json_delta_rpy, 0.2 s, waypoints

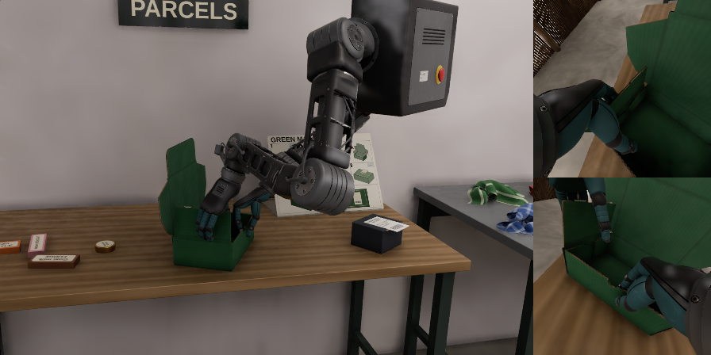R 351 166 58, -13 21 -97, 79 61 3, 0, tips 16 40 124, 22 53 125, 3 51 125, -12 47 122. L 349 303 122, 27 -32 -91, 0 -94 33, 77, tips 15 -1 124, 22 -93 125, 4 -93 125, -12 -94 122. Base. Camera -553 1281 597, 58 -78 -25, -80 -60 3

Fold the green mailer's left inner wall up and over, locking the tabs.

{"right": {"position": {"x": 0.5, "y": -2.5, "z": -4.1}, "rotation": {"roll": -0.3, "pitch": 0.1, "yaw": -0.1}, "thumb": {"thumb_x": -1.6, "thumb_y": 34.3, "thumb_z": -19.2}, "index": {"index_x": -3.0, "index_y": -23.4, "index_z": -12.7}, "middle": {"middle_x": 0.7, "middle_y": -5.1, "middle_z": -2.3}, "ring": {"ring_x": 0.1, "ring_y": -4.0, "ring_z": -1.8}}, "left": {"position": {"x": -7.4, "y": -0.1, "z": 4.4}, "rotation": {"roll": -6.1, "pitch": -0.9, "yaw": 0.6}, "thumb": {"thumb_x": 0.0, "thumb_y": 0.1, "thumb_z": 0.0}, "index": {"index_x": 0.1, "index_y": 1.7, "index_z": 0.2}, "middle": {"middle_x": 0.0, "middle_y": -0.2, "middle_z": 0.0}, "ring": {"ring_x": 0.0, "ring_y": -0.2, "ring_z": 0.0}}, "base": {"forward": -0.3, "left": -0.1, "turn_left": 0.0}}
